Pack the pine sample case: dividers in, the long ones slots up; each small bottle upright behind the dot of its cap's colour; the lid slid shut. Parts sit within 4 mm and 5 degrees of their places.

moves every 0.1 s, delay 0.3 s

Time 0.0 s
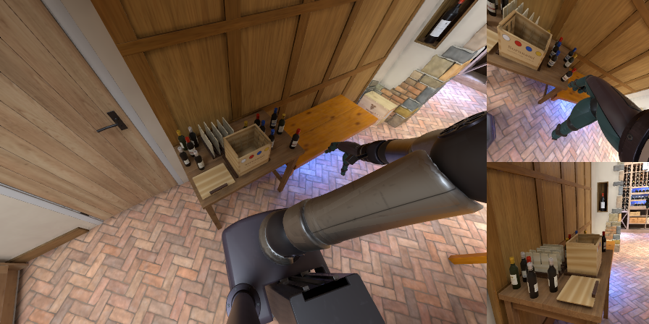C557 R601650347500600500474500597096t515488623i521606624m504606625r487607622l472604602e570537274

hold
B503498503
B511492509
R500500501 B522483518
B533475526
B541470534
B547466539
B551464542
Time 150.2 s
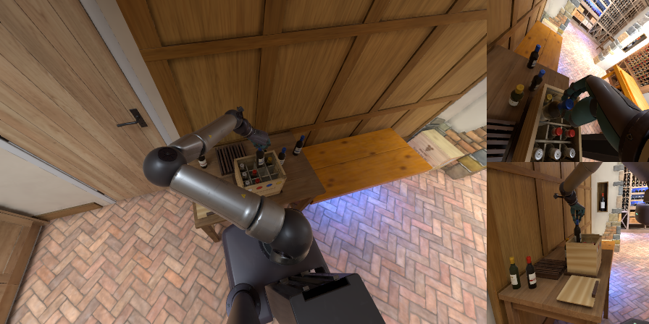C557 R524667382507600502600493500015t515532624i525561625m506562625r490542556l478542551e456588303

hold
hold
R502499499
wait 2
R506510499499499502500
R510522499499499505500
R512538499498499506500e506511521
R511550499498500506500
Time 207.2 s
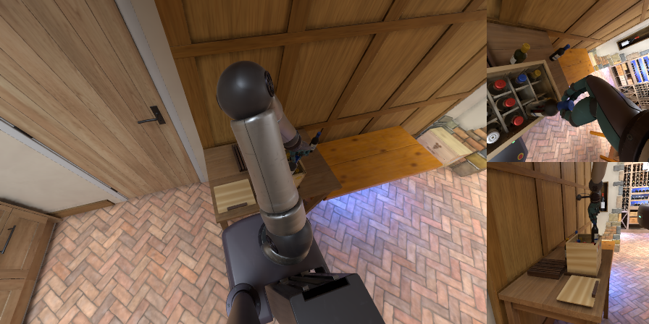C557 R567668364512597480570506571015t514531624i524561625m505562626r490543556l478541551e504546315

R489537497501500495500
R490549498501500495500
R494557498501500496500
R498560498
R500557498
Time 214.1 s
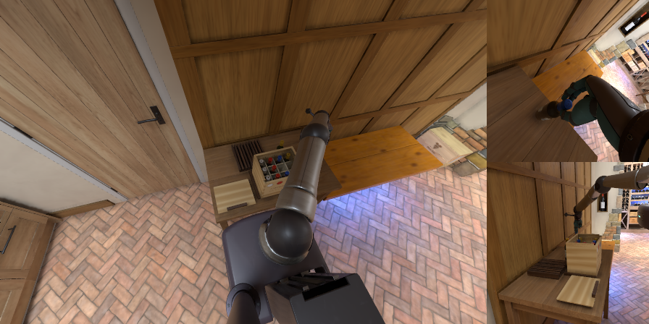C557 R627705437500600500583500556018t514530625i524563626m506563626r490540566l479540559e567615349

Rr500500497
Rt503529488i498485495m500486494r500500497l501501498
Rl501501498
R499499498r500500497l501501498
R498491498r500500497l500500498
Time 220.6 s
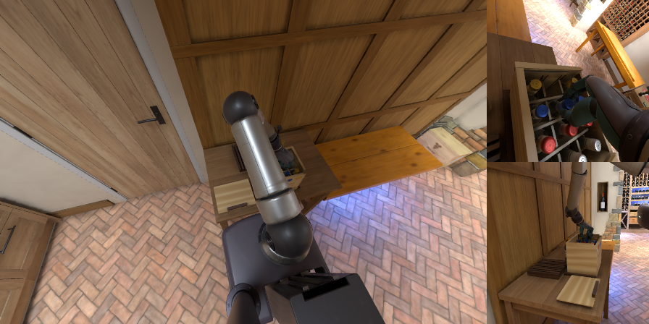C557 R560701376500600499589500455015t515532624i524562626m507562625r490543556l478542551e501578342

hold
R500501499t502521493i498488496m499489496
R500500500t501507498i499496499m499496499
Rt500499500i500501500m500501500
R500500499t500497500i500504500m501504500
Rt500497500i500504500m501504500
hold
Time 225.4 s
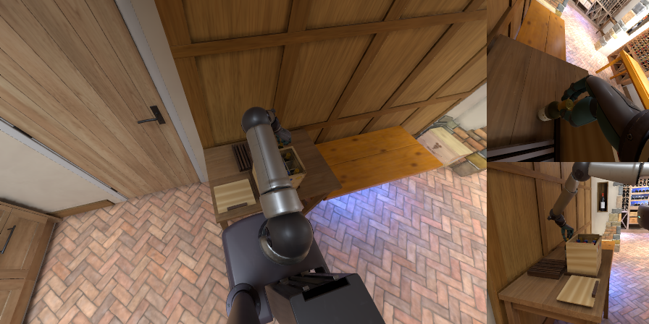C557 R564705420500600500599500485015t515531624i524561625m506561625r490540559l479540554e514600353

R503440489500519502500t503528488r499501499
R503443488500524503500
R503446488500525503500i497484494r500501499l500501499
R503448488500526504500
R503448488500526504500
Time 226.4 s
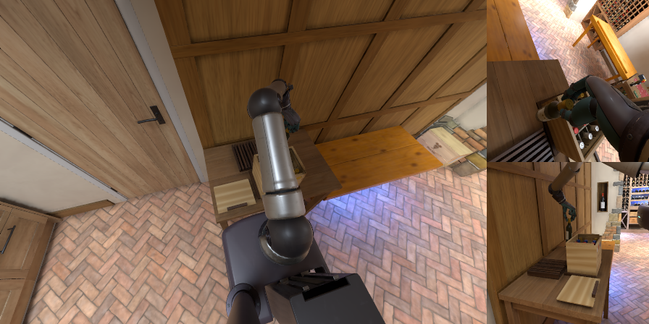C557 R566666413494600502580506440015t515531624i524561625m506561625r490542556l478541551e518580348

R504452482502525503500
R505459474502526503500
R507467466502526503500
R508481459502526502500
R509493454502526502500
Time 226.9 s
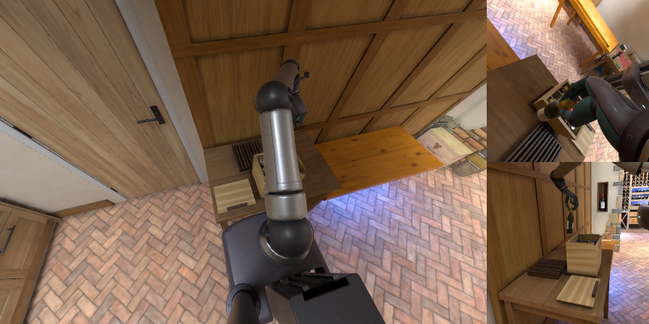C557 R567647408492599507554510417015t515531624i524561625m506561625r490543556l478541551e523573345

R509505451502526502500
R509512450502526502500
R508516451502523502500e504478483
R508516454502519501500
R507513462502513501500
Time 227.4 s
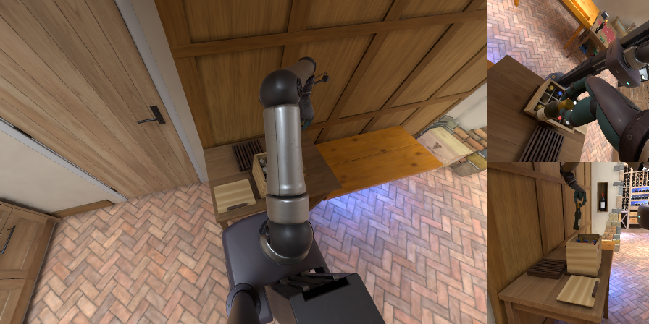C557 R570642392493599513522514403015t515531624i524561625m506561625r490543556l478541551e525562338

R505509471
R503505482
R501502490500501500500
hold
hold
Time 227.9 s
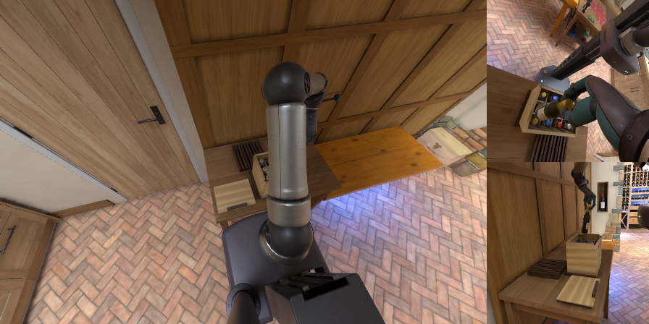C557 R573648377495598517501517401015t515531624i524561625m506561625r490543556l478541551e526555332

hold
hold
hold
hold
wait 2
R500509495
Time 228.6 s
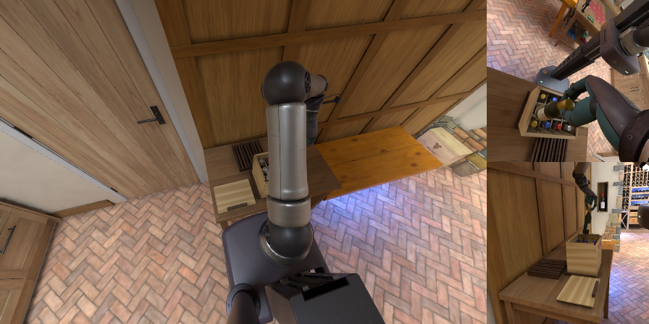C557 R573649376495599516500516401015t515531624i524561625m506561625r490543556l478541551e526554331

R500521493
R501531493
R503535495
R505532496
R507527496
R507519494
R507513492
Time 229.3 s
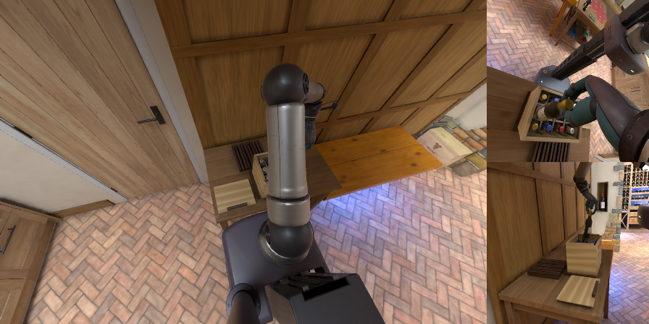C557 R573657374495599516500516401015t515531624i524561625m506561625r490543556l478541551e526557334

R504509492500500500500
R502506494498500499500
R498505504494500498500
R496503513491500497500
R495502514492500497500
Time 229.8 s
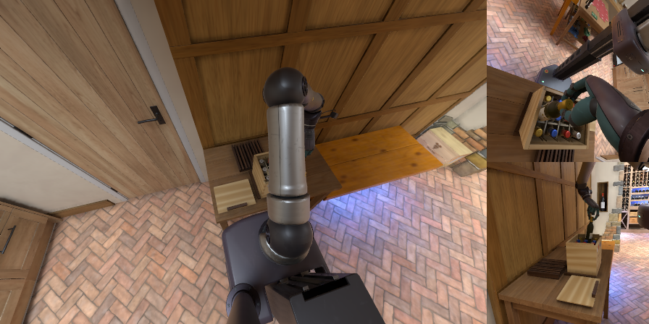C557 R576666373495599516500516401015t515531624i524561625m506561625r490543556l478541551e527560337

hold
R498499503
hold
hold
hold
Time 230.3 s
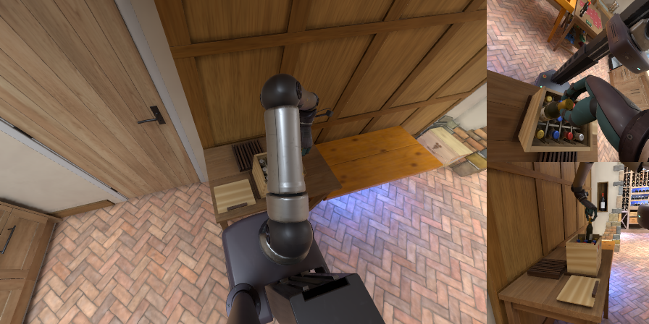C557 R575668375498600507500507400015t515531624i524561625m506561625r490543556l478541551e526566341

R498510504498500500500
R496522509496500499500t502528488i497483493m500487494
R495538511494500499500
R495550511495499499500
R497558506496500499500
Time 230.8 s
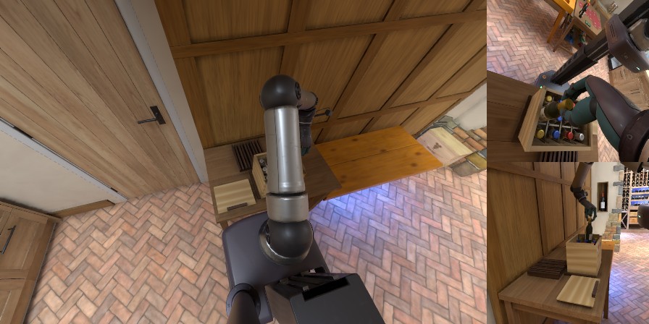C557 R575668376498600507500507400015t515531624i524561625m506561625r490543556l478541551e526567342

R499560502
R499557500
R500551499501500500500
R500540499
R500529498
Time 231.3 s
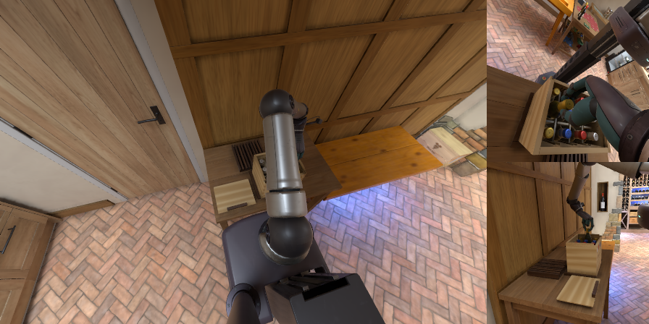C557 R573687380500600500501500400015t514531624i525560625m506561625r490543556l478541551e528584351

R499516499
hold
hold
hold
R500501500t503522492i497488496m500490496
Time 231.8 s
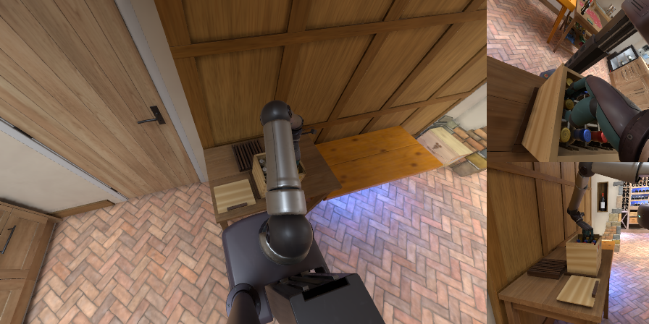C557 R573704380500600500501500400015t514531624i525560625m506561625r490543556l478541551e529594354

Rt501508498i499496499m500497499
R500500500t500499500i500501500m500501500
Rt500497500i500503500m500503500
Rt500497500i500503500m500504500
hold
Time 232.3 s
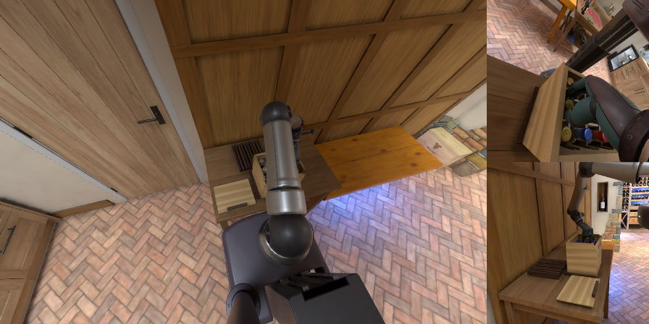C557 R573704380500600500501500400016t515530624i525561625m507562625r490543556l478541551e530595354

Ri500501500
hold
R500498499t500495500i500507499m500506500r500499502l500499501
R498489499t500494500i499509499r500499504l500499504
R496478498r500498507l500499503
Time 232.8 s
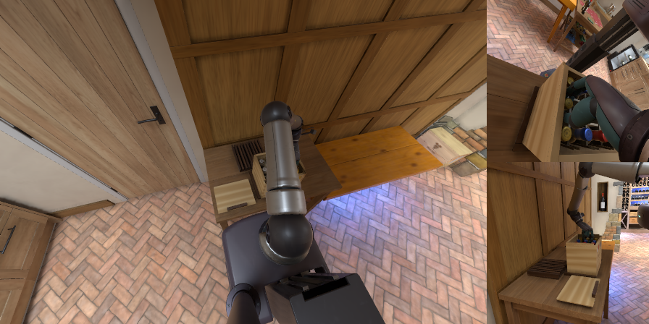C557 R573704380500600500501500400024t514527624i525565626m507566625r490543556l478541551e530595354

R494464497i499503500m500502500r500499506l501499505
R490457495t501500500
R477464486500499500500r500500502l500500503
R462476475r500500502l500500502
R450486465499497500500l500500502
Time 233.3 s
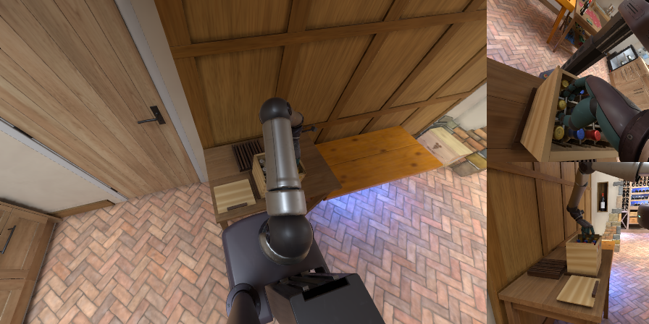C557 R572697380500600501501501400036t514521624i524573625m507572625r490540563l478540556e528591353

R443491461499496500500r500500502e462466477
R441492459499496500500
R440493458500495500500
R441494458500495500500l501499501
R441494458500495500500
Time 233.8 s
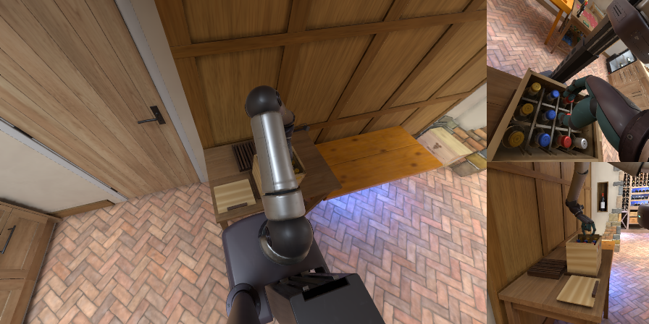C557 R556689370500600500504500400036t515521624i524573625m507572625r490540566l478540559e517577347

R441495458499495500500
R440497458499495500500
R441500458499495500500e465487469
R442506458500495500500e461494469
R446518461500495500500e455507474
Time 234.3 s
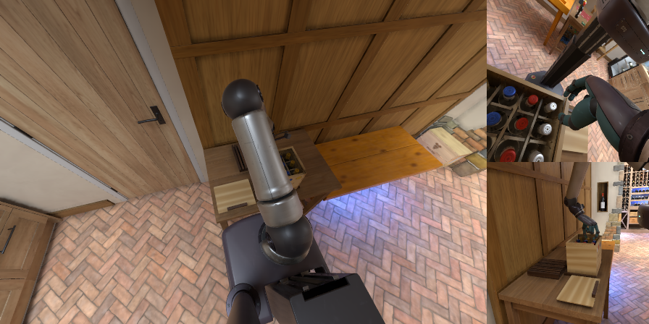C557 R532686354500600500511500401036t515521624i524573625m507572625r490540566l479539560e503566335

R451531465500495500500e454520482
R459545470500495500500e459532493
R466555475500495501500e466540502
R472561478500495501500e472546509
R475563481500495501500
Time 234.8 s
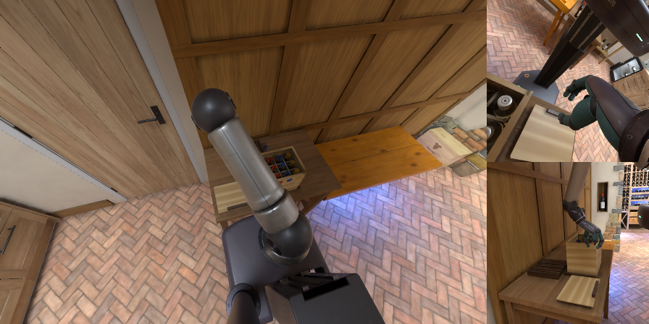C557 R510692339501600500518500402036t515521624i524573625m507572625r490540566l479539560e487564325

R477564482500495500500
R479563483500496500500
R483557486
R488547490500498501500
R494530494
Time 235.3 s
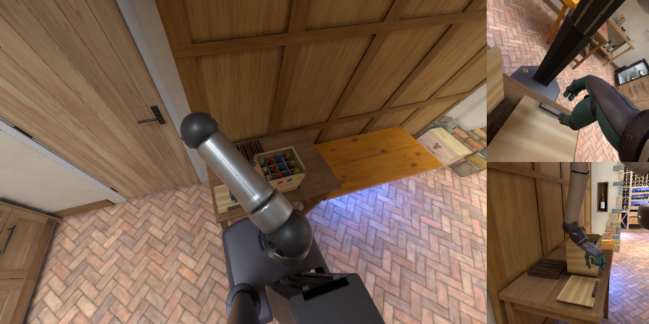C557 R499717331501600500524500403036t515521624i524573625m507572625r490540566l479539560e475582327

R498516497
R500506498
hold
hold
hold
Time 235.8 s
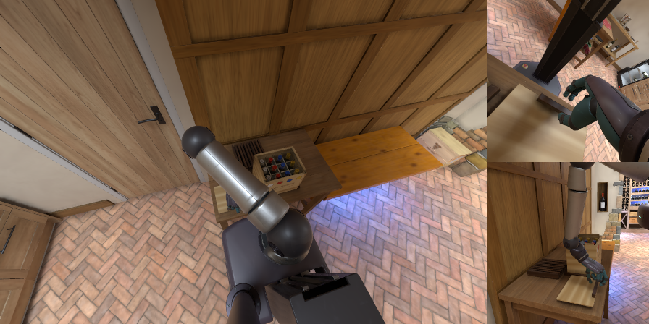C557 R495731328501600500526500404036t515521624i524573625m507572625r490540566l479539560e471597329

hold
hold
R502499500
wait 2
R501509500t500504500i500497500m500495500
R501518501501501500500
R501522500m500495500
R501520500t500503500i500497500m500495500
R501513499m500495500
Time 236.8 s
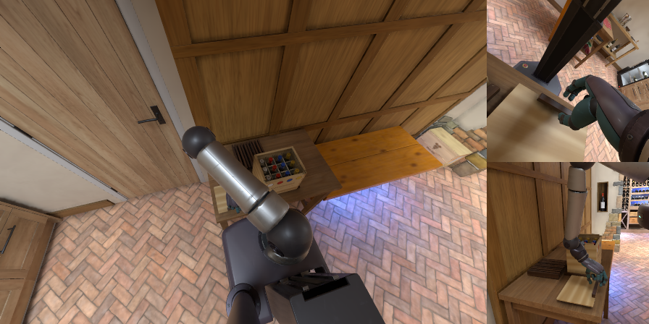C557 R495732328500600500527500404035t515522624i524572625m507571625r490540566l479539560e471597329

Rt500503500i500497500m500495500
Rt500503500i500497500m500495500
Rt500503500m500495500
Rt500503501i500497501m500499500
Rt500503501i500497501m500501500
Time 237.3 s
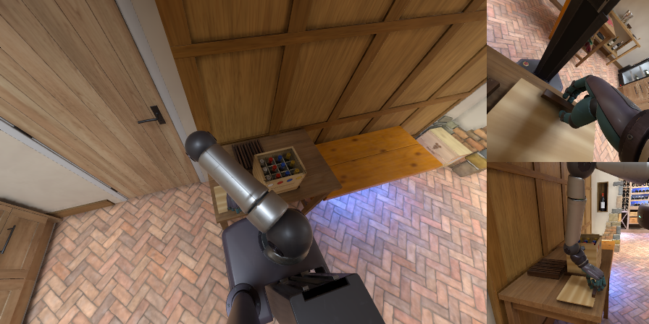C557 R495739328501600500526500403023t515527624i524568625m507563625r490540566l479539560e471604331

Rt500504500i500496500
Rt500501500i500494500
Ri500494500
Ri500495500
Rt501513496i499496498m499494498r500500499l500501499
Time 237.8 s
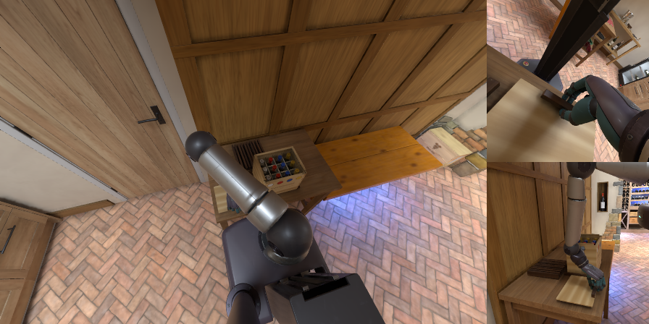C557 R495739328500600501526500403016t515531625i524563626m507561625r490540566l479539560e471604331

Rt502526491i498491496m499488495r500500497l500500497
Rt504534485i497487494m499485493
Ri497486494r500500497l501500497
Ri497484494m499485493r500500497l501501497
hold
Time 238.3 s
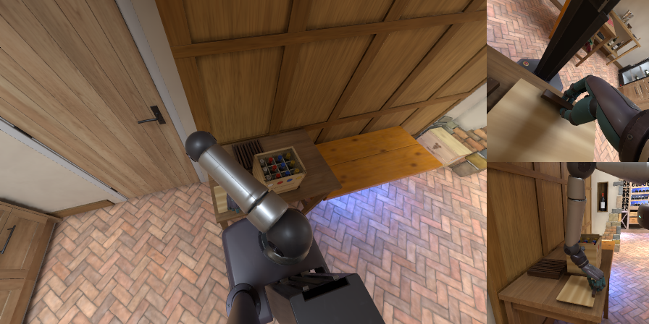C557 R495739328500600501526500403011t515533624i524559625m506559625r490540565l479539559e471604331

Rt503531486r499500497l500500498
Rr499500497l500500498
hold
R501498500t503529487i497485494r500501497l500501498
R501493500
R501485500t503528488i498486494m499486493
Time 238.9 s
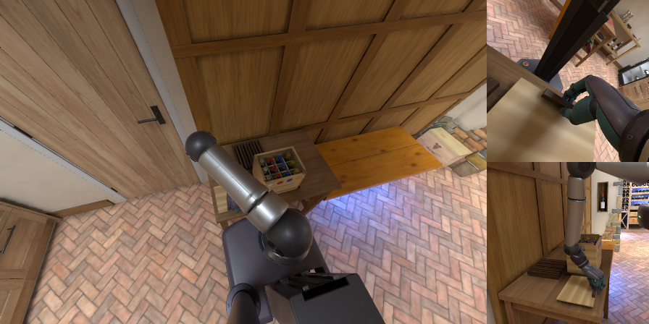C557 R495739328500600500526500403010t515534624i524559625m507559625r490540560l479540554e471604331

R501471500i498486494r500501499l500501499
R502457499e497464486
R502442499i497487495r500501499e494453476
R501432499r500501499e497445471
R501426499e503438469
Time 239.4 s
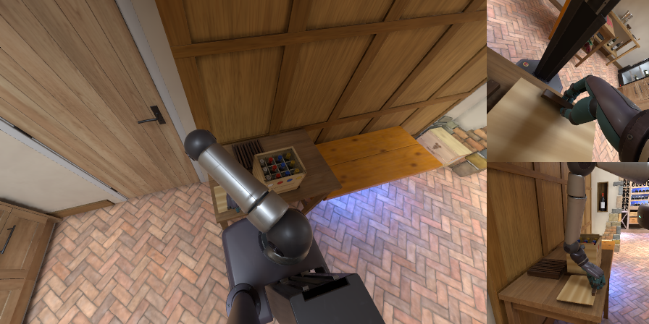C557 R495736328500600500526500403010t516534624i524559625m508559625r490541557l479541552e471601330

R501423499e510437469
R502423499t503530487r499501500e514438467
R502423499e515442464
R505425499500500500500e512450459
R510429500e513456461
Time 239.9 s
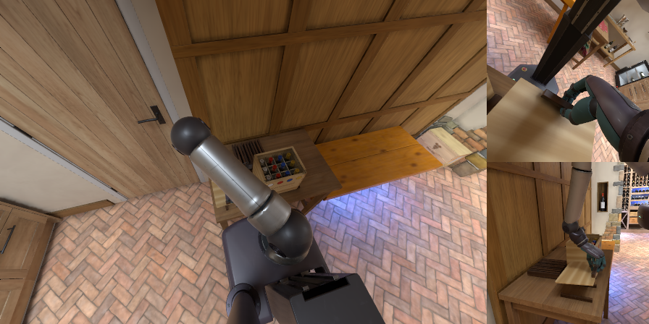C557 R495710329500600501526500403010t515534624i523559625m508559625r490542556l478542551e471579320

R524440500
R539453502
R555471503
R565487504499500500500
R572498505
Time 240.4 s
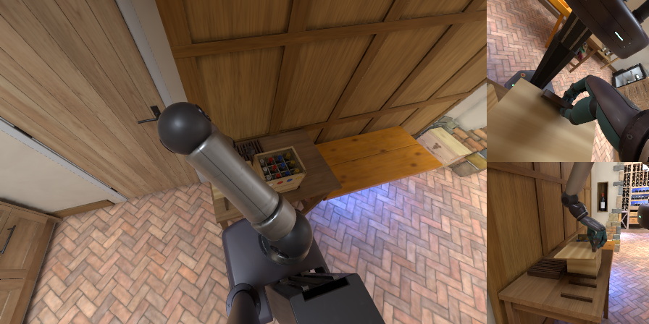C557 R497682329500600501526501403010t515534624i523559625m508559625r489543556l478542551e477558306

R575503505
R577504504
R578505504
R577505504501499500500
R575505504
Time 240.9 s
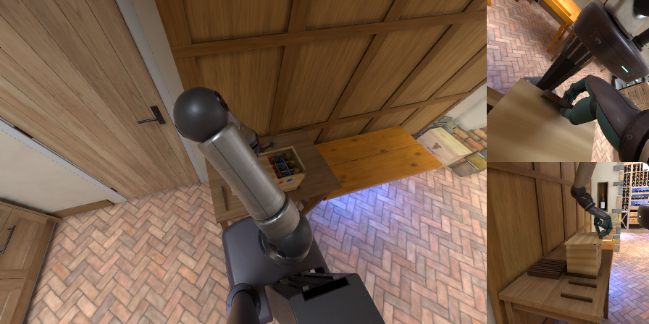C557 R521675331500600499526500403010t515534624i523559625m508559625r489543556l478542551e485554311

R570504503
R561503503
R547502502
R532502501
R518501500
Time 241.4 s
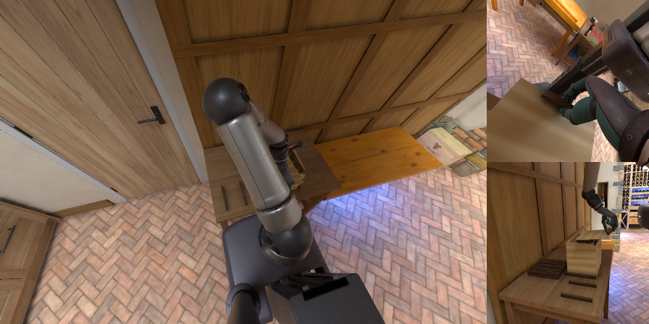C557 R550678333499600500526500404010t516534624i523559625m508559625r489543556l478542551e495559325

hold
hold
hold
R501499499
hold
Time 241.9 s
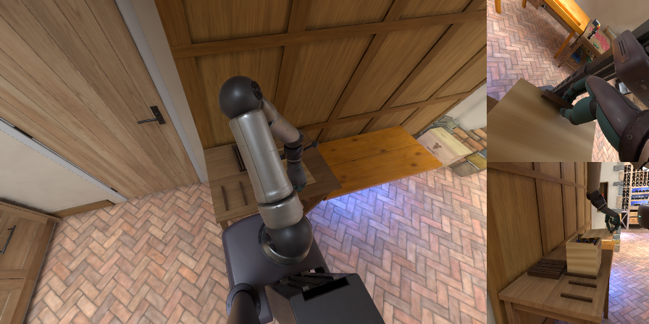C557 R563679333499600500527500404010t516534624i523559625m508559625r489543556l478542551e501562331

B499500500
B490500500
B475500500
B461500500
B454500500
B455500500
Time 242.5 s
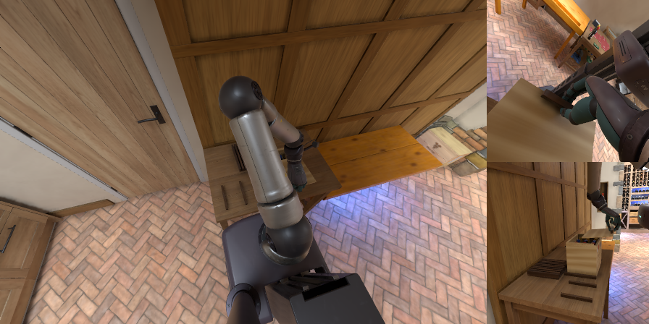C557 R564679333500600499527499404010t516534624i523559625m508559625r489543556l478542551e501562331

B466500499
B484500499
hold
hold
hold
